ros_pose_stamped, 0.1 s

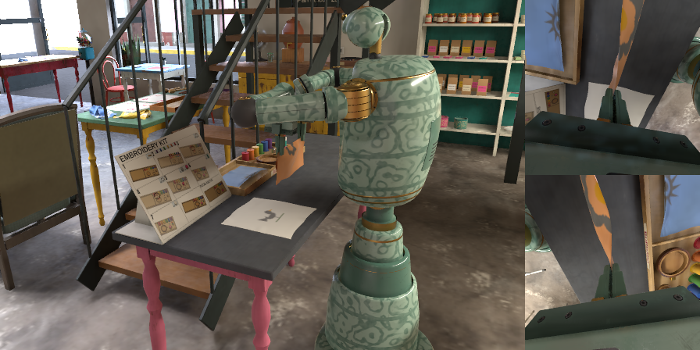R 363 -126 1015, 4 0 -100, 100 0 4, 2. L 362 82 1015, 4 0 -100, -100 1 -4, 2. Base. Camera -316 1553 1520, 43 -84 -35, -89 -45 -2
right_pose: {position: {x: 0.3627, y: -0.1260, z: 1.0148}, orientation: {x: 0.709, y: 0.705, z: 0.013, w: 0.012}}
right_gripper: {position: 0.0023}
left_pose: {position: {x: 0.3621, y: 0.0821, z: 1.0146}, orientation: {x: -0.704, y: 0.710, z: -0.011, w: 0.014}}
left_gripper: {position: 0.0024}
base: {forward: 0.0000, left: 0.0000, turn_left: 0.000}

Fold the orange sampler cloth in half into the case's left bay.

right_gripper: {position: 0.0052}
left_gripper: {position: 0.0056}
base: {forward: 0.0000, left: 0.0001, turn_left: 0.000}
